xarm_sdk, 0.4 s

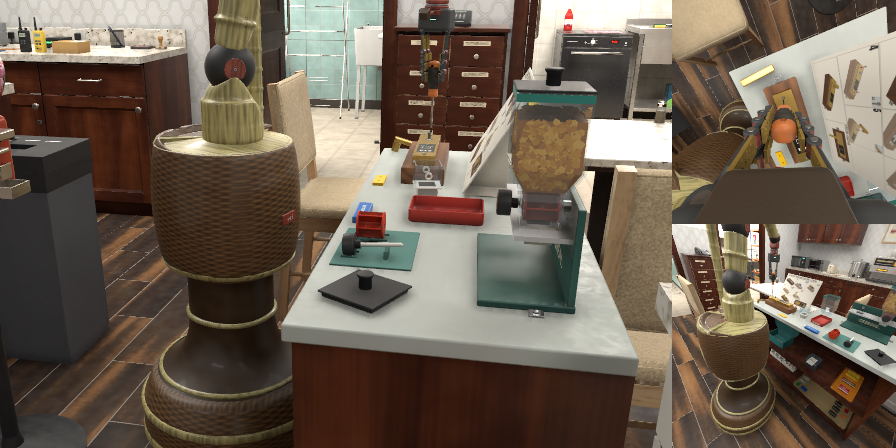R 418 438 1007, 0 0 -100, 100 -1 0, 31. Base. Camera 1109 -1416 1241, -45 83 -33, 88 48 0
arm.set_servo_cartesian([417.9, 438.0, 1006.6, -180.0, -0.1, 89.5])
arm.set_gripper_position(197)
base.move(0.0, 0.0, 0.0)

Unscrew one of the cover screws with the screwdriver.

arm.set_servo_cartesian([420.0, 436.6, 1006.7, -180.0, 0.1, 36.1])
arm.set_gripper_position(2)
